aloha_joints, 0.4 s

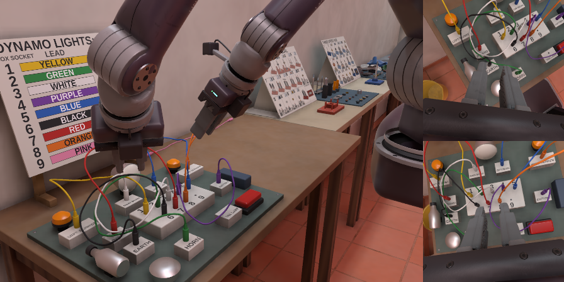R joints -54 33 22 81 125 -33 97, 454 181 232, 57 2 -82, 2 -100 -1, 22. L joints 43 26 23 96 56 45 54, 450 379 228, 46 -38 -80, -63 -78 1, 23. Torso joints 806. Base. Camera 5 756 468, 56 -75 -34, -80 -60 0
[0.751, 0.450, 0.400, 1.682, 0.981, 0.787, 0.935, 0.24, -0.935, 0.575, 0.385, 1.410, 2.185, -0.583, 1.694, 0.24, 0.806, 0.000, 0.000, 0.000]

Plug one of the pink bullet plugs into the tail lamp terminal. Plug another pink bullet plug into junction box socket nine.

[0.750, 0.453, 0.399, 1.679, 0.979, 0.787, 0.939, 0.24, -0.934, 0.578, 0.383, 1.408, 2.188, -0.583, 1.690, 0.24, 0.806, 0.074, -0.062, 0.002]
